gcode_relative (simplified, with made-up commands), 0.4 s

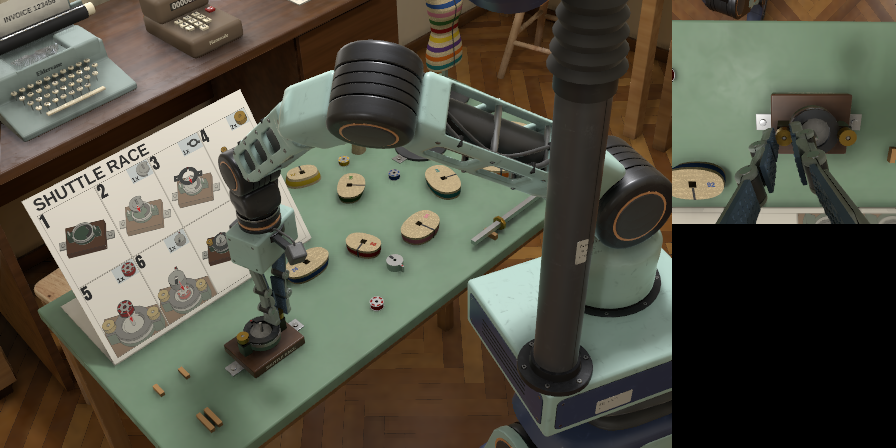R 303 400 68, 0 1 -100, -61 79 1, 17. Base. Camera -658 535 1042, 74 -19 -65, -33 -94 -10

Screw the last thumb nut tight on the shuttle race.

G91 G1 X0.0 Y0.0 Z0.0 A0.0 B0.0 C8.3 S32.1
